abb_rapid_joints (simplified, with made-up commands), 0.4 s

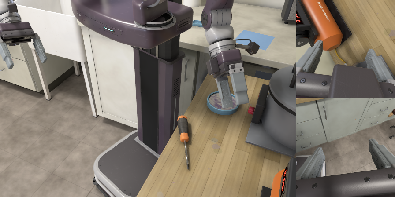R joints 3 19 41 108 88 49 -3, 393 -38 1065, 16 75 -64, 97 2 25, 94. L joints 98 13 42 130 -38 -50 -100, 116 521 1056, 38 61 -69, -46 -53 -72, 94. Torso joints 841. Camera 636 744 1501, -54 -55 -63, -71 71 -2
T_ROB_R: MoveAbsJ [3.4,18.8,40.8,108.0,87.8,49.3,-3.0], v10, fine, tool0;
T_ROB_R: g_MoveTo 94.0;
T_ROB_L: MoveAbsJ [98.5,12.5,41.5,130.5,-37.7,-49.6,-100.2], v10, fine, tool0;
T_ROB_L: g_MoveTo 94.0;
Set_torso [841.2];

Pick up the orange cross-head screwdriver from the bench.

T_ROB_L: MoveAbsJ [94.8,24.5,44.9,133.8,-28.3,-52.8,-58.9], v300, fine, tool0;
